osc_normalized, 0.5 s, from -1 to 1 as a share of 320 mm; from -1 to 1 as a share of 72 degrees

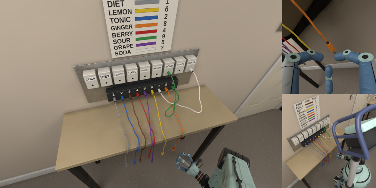R 328 -173 544, 90 43 -1, 18 -40 -90, 30, tips 0 -23 133, 20 11 133, -20 11 133. Base. Camera 52 187 1515, 69 -20 -69, -28 -96 0

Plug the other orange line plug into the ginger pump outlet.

[0.155, 0.058, 0.085, 0.000, 0.000, 0.000, 0.57, 0.000, 0.000, 0.000, 0.000, 0.000, 0.000, 0.000, 0.000, 0.000, 0.000, 0.000, 0.000]
